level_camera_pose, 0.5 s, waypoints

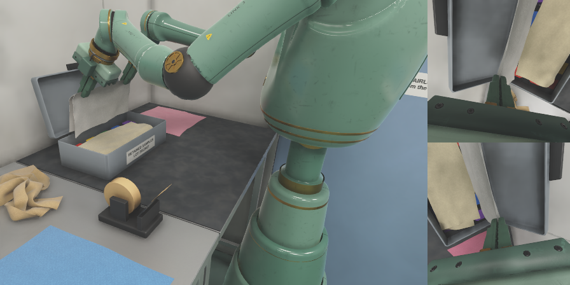R -264 239 942, -51 83 21, -77 -55 30, 2. L -331 240 778, -51 83 21, 77 55 -32, 2. Base. Camera 455, 4 42 91, 100 -9 0
R434560486449583521423445530002 L417560445449583521577555468002 B500500500

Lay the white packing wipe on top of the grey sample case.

R431562487447582521424443530000 L414562446447582521576557469000
